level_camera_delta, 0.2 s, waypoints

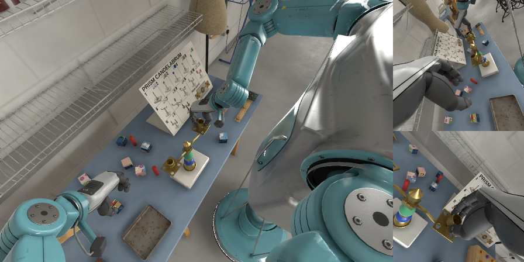R -1 625 462, 0 100 0, -86 0 52, 18, tips 13 29 124, 25 61 125, 7 62 125. L -214 512 140, 0 100 0, -21 0 -98, 40, tips 15 -19 124, 24 -74 126, 6 -74 125. Base. Camera 875, -2 83 56, 100 3 0

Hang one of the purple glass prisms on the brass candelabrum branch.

R499500498500546500486t508532487i496483493m499486494 L500501500500500500501t500500500i500500500m499501500
